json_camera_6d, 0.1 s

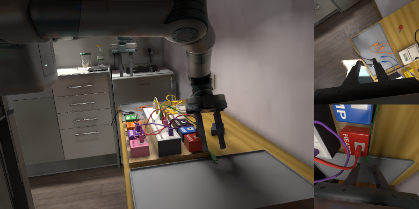R 180 132 776, 13 94 -32, 99 -9 12, 46. L -167 -166 1347, 6 96 27, 98 -1 -19, 46. Base. Camera 400, -6 -96 -26
{"right": {"position": [0.180, 0.132, 0.776], "rotation": [-0.083, 0.333, 0.939, 0.989, -0.092, 0.120], "gripper": 0.046}, "left": {"position": [-0.167, -0.166, 1.347], "rotation": [0.180, -0.272, 0.945, 0.982, -0.005, -0.188], "gripper": 0.046}, "base": [0.000, 0.000, 0.000]}

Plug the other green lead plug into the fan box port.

{"right": {"position": [0.179, 0.132, 0.776], "rotation": [-0.080, 0.332, 0.940, 0.988, -0.098, 0.119], "gripper": 0.046}, "left": {"position": [-0.167, -0.165, 1.347], "rotation": [0.180, -0.272, 0.945, 0.982, -0.005, -0.188], "gripper": 0.045}, "base": [0.000, 0.000, 0.000]}
